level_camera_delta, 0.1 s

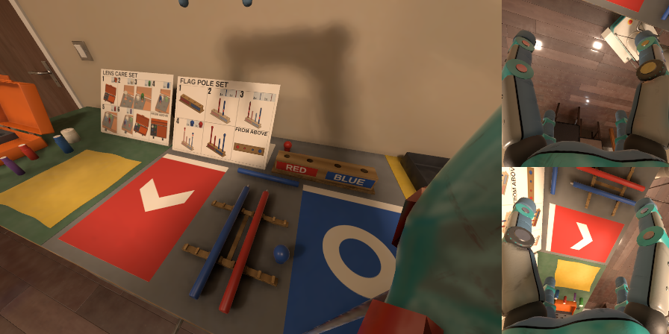R -61 -41 327, 0 100 -1, -75 0 -67, 126, tips 0 -73 123, 72 0 123, 0 72 123, -72 0 123. L -443 -41 72, 0 100 0, 74 0 67, 126, tips 0 73 123, 73 0 123, 0 -73 123, -73 0 123. Base. Head -42 39. Camera 1229, 0 63 77, 100 0 0

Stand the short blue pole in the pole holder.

R502498497500500500500t500500500i500500500 L502498497500500500500
